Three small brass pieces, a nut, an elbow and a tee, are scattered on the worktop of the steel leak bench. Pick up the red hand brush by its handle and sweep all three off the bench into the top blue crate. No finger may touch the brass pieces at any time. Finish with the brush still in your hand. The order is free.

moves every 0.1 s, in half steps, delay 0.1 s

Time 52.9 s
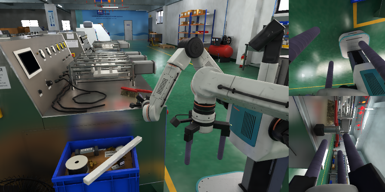C520 R497605527487509599436423498050e560523495 L544602380500600500480500598116e618547316

R508484497472524556500e522484495
R506484496473526554500
R506486498473526554500
R506486498475526555500
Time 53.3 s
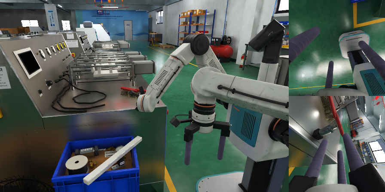C520 R498602526498526596476406525050e567518494 L544602380500600500480500598116e618547316

R506486498477528555500
R504486498477530555500
R502486500477534551500
R502486502479538549500e514490501
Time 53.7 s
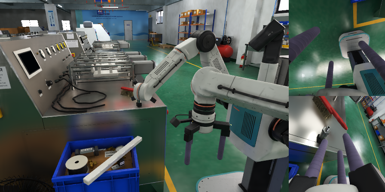C520 R499599525506544590523412542050e573515493 L544602380500600500480500598116e618547316

R502488502479540549500
R502488502479540549500
R502488502479540549500
R500488502479540549500
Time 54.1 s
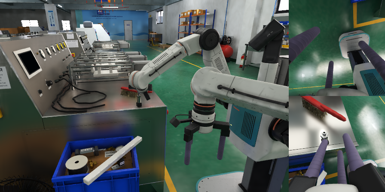C520 R499596526512561578565436540050e577512493 L544602380500600500480500598116e618547316

R498490506479544547500
R495494510479546543500
R493496514482548539500
R491498515482552535500
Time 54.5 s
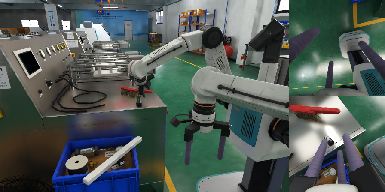C520 R498595527514576563593468519050e581510495 L544602380500600500480500598116e618547316

R489498517480552535500
R487498517480552537500
R489498517480552535500
R489500515480552533500
